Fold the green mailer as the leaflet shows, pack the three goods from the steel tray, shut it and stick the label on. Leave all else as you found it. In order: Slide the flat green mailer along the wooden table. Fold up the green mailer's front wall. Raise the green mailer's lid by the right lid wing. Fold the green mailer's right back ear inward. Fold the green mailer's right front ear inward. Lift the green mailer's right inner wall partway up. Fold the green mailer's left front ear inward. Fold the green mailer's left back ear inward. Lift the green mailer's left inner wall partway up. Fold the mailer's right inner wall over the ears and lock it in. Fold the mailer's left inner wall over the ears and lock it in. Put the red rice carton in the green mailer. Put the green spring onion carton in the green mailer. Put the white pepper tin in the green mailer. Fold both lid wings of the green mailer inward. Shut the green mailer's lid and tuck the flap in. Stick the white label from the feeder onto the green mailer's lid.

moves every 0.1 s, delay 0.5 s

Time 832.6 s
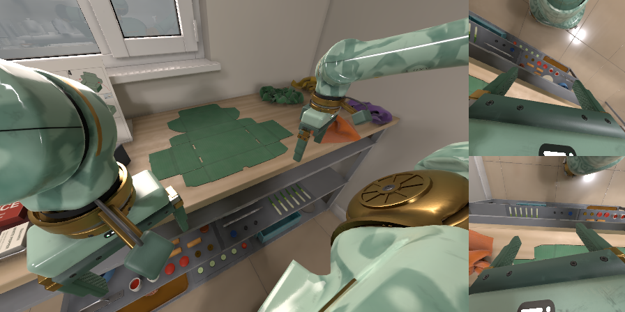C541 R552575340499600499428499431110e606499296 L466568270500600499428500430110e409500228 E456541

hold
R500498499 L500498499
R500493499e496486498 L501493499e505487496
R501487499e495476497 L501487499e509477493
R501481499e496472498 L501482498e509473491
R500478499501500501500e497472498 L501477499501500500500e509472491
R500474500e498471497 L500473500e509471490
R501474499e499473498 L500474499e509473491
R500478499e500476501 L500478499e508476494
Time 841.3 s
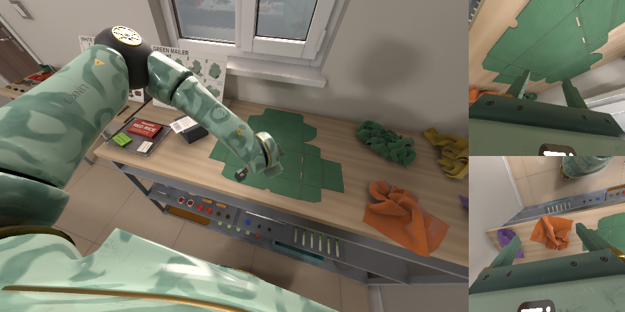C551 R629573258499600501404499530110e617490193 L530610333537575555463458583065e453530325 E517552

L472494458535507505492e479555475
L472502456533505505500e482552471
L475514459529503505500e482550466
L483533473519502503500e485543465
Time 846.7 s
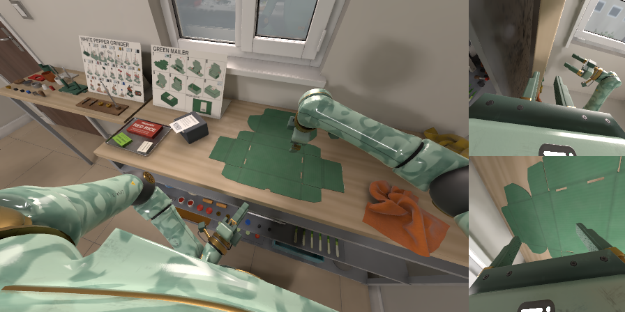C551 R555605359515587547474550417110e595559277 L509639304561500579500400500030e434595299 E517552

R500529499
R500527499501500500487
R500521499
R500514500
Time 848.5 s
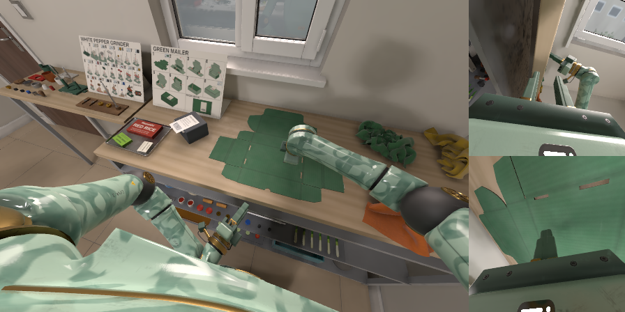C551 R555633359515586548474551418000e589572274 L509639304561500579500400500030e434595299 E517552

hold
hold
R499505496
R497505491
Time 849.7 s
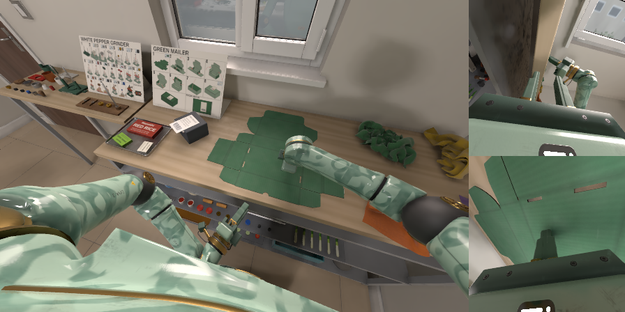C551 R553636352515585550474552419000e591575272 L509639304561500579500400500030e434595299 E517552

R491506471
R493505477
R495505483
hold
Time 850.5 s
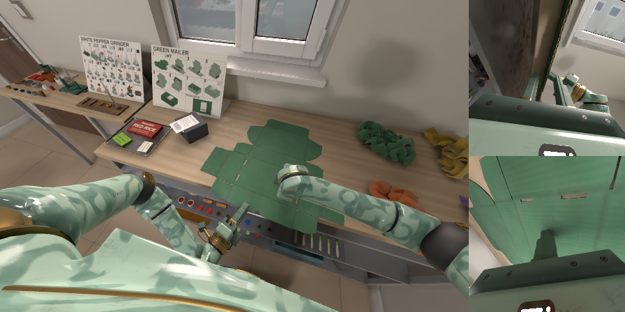C551 R545637327515585550474552419000e598582262 L509639304561500579500400500030e434595299 E517552

L498500515500506500500e487490508
R500503498 L498500513500506500500e488491506
R500496498 L499499509e491494504
R500490498 L500499504e494498501
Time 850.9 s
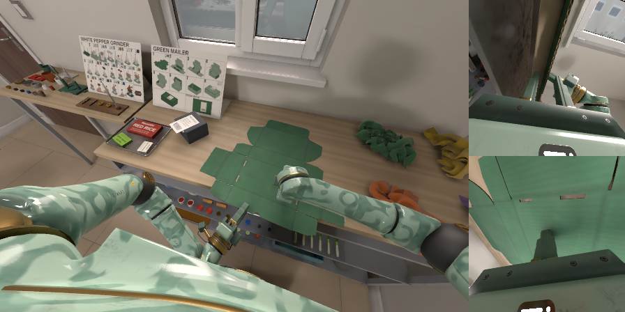C551 R545637326515586549474552418000e599582261 L509639304561500579500400500030e434595299 E517552

R500490500 L500500501500501500500e496500500
hold
hold
L500499499500500500470
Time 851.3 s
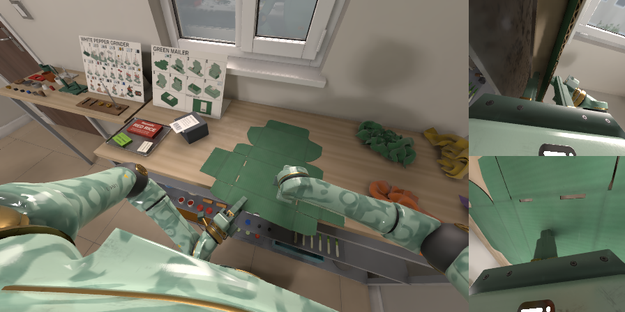C551 R545637326515586549474551418000e599582261 L509640310568500574500400500030e430592302 E517552

hold
hold
L500500500
hold
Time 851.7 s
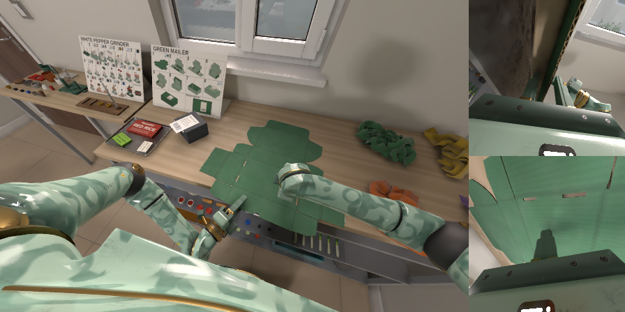C551 R545634326515586548474550418000e599581262 L508639310568500573500400500030e428591303 E517552

hold
R501494500 L503499498497496501500
R502488501 L505498497494493502500
R503481503 L505496497489494504500
R505475504 L504494499483496505500
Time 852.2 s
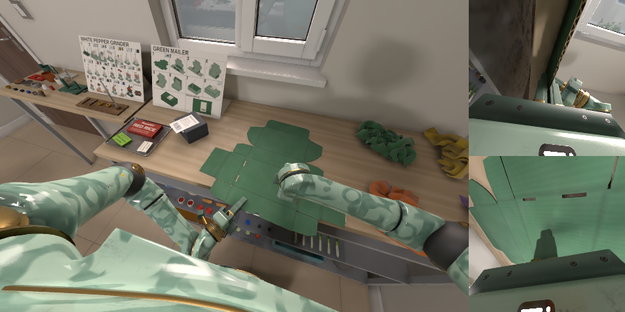C551 R545634326515586548474550418000e599581262 L508639310569500573500400500003e428591303 E517552

R507469506499502502500 L502493502476498507500e493479517
R510467507498504505510 L501492503471500509500e492470523
R514475508497509510508 L501492503469501509500e492465525
R516485508496514514504 L502493504468501509500e494461525
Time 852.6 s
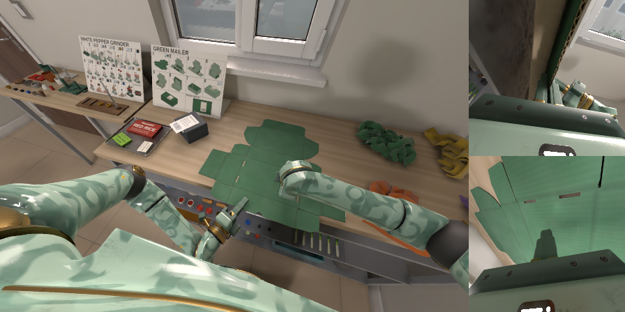C551 R545631326515586548474550418000e600580262 L510639310563506577503400506003e429592301 E517552

R517493508495515516500 L502494505467501510500e497456525
R516497508495515516504 L502494506466500510500e501451524
R515500507495515516500 L502495506466500510500
R515499507495516517504 L502496507467500511500
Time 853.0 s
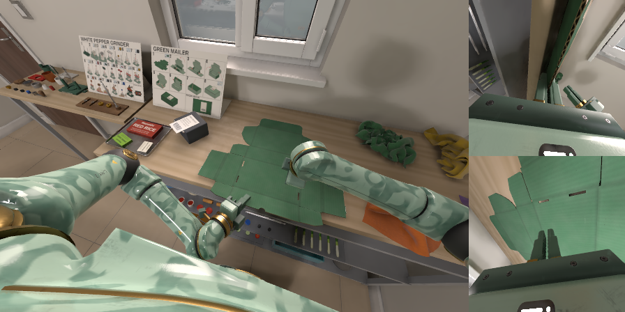C551 R549618329512588546467547418010e603574264 L511635310558541571514410541003e426585308 E517552

R515499507495516517500 L502497508467500511500
R515499507495515516503 L503497508467500510500
R514499507495514515500 L503498510470499510500e519474506
R513498507495513515504 L503499511472498509500e514500502
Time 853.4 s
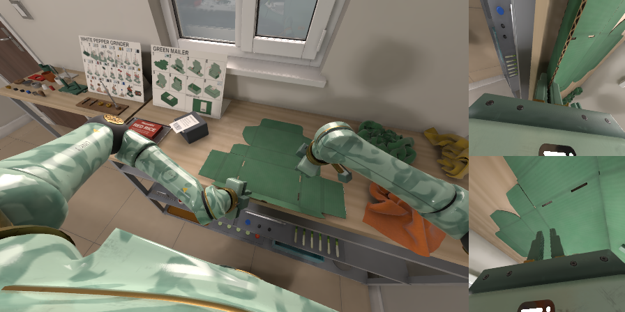C551 R556615332500593537440530426013e608571261 L511633313549576542525441577003e424566318 E517552

R513498507495514515500 L502501511471498509500e514516500
R514498507495515515504 L503502510470499510500e521523498
R515498508495515516500 L503503508469499510500
R516498508495515516504 L503504507468499510500e541533492
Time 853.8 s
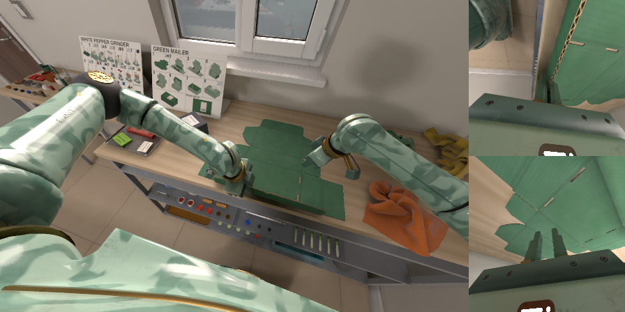C551 R562615335485594531420507441020e611571258 L512631316536593500532487594003e430546325 E517552

R515497508496515516500 L503505507472499509500e544536488
R515497508496515516504 L502505505477500507500e545534483
R515498508495515516500 L500504501487500505500e529523487
R515497509495516516504 L499502498497500501500e505510495
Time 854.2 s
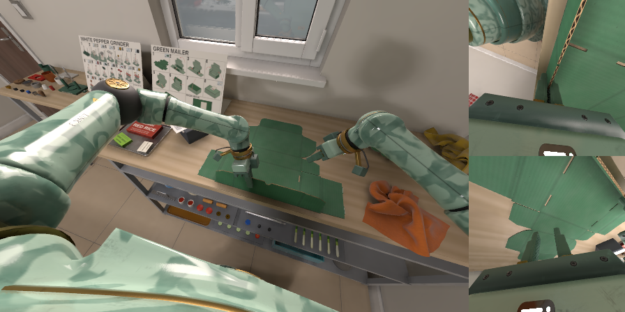C551 R568614339470591528410482460028e613571256 L514632320523589460529533590003e437550325 E517552

R515497508495516516500 L497501497508500498500e476501503
R515496508495515516504 L496499495518499495500e455497507
R515496509495514516500 L495494492525499492500
R514497509496514515500 L494491488527500491500
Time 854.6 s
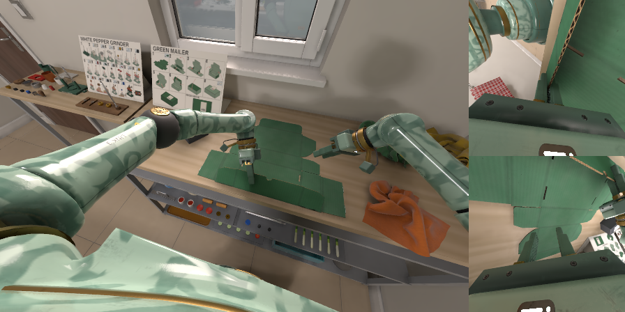C551 R576613343453583531412455486036e614572254 L515633323514569429523568570003e457565319 E517552

R512500508496513513503 L493482480527500491500
R510504507496511511500 L490471469526500491500
R506510505497509509500 L487463460522501492500
R501516504499506506500 L487461457516502494500
